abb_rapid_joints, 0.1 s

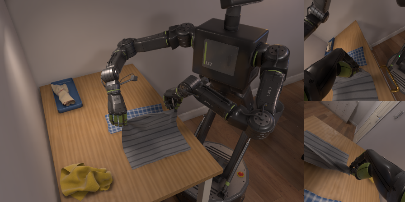R joints 65 56 -66 94 94 -55 -28, 526 -219 918, 5 6 -100, 55 83 8, 0, tips 15 37 124, 23 50 125, 3 49 126, -13 47 121, -28 49 109. L joints 68 16 -80 114 81 -62 -14, 284 -109 918, -2 -6 -100, 28 96 -6, 0, tips 14 -38 125, 21 -48 125, 4 -49 127, -13 -47 122, -27 -49 110. Torso joints 411. Base. Camera 1063 440 1672, -59 -53 -60, -65 76 -4
T_ROB_R: MoveAbsJ [64.6,56.2,-66.0,93.7,93.8,-55.2,-27.8], vmax, fine, tool0;
T_ROB_R: g_MoveTo 0.0;
T_ROB_R: Set_thumb [15.4,36.8,124.3];
T_ROB_R: Set_index [23.0,49.7,125.5];
T_ROB_R: Set_middle [3.0,48.5,125.6];
T_ROB_R: Set_ring [-12.9,46.8,121.2];
T_ROB_R: Set_little [-27.8,49.0,109.2];
T_ROB_L: MoveAbsJ [67.6,16.2,-79.8,113.6,80.8,-62.0,-14.4], vmax, fine, tool0;
T_ROB_L: g_MoveTo 0.0;
T_ROB_L: Set_thumb [14.0,-37.6,125.3];
T_ROB_L: Set_index [21.4,-48.5,125.0];
T_ROB_L: Set_middle [4.2,-49.0,126.7];
T_ROB_L: Set_ring [-13.0,-46.7,121.7];
T_ROB_L: Set_little [-27.1,-49.2,109.6];
Set_torso [411.4];
Set_base [0.0,0.0,0.0];

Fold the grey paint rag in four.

T_ROB_R: MoveAbsJ [63.6,57.3,-66.2,93.8,93.8,-55.2,-28.8], vmax, fine, tool0;
T_ROB_R: g_MoveTo 0.4;
T_ROB_R: Set_thumb [16.7,53.9,117.9];
T_ROB_R: Set_index [20.0,37.8,121.1];
T_ROB_R: Set_middle [4.1,42.7,122.7];
T_ROB_R: Set_ring [-12.9,46.6,121.1];
T_ROB_R: Set_little [-27.7,49.5,109.1];
T_ROB_L: MoveAbsJ [67.0,14.1,-81.2,112.5,78.6,-61.7,-13.1], vmax, fine, tool0;
T_ROB_L: g_MoveTo 0.3;
T_ROB_L: Set_thumb [17.0,-57.9,117.7];
T_ROB_L: Set_index [19.7,-38.6,121.3];
T_ROB_L: Set_middle [4.8,-41.7,123.0];
T_ROB_L: Set_ring [-13.0,-46.5,121.6];
T_ROB_L: Set_little [-27.0,-49.2,109.6];
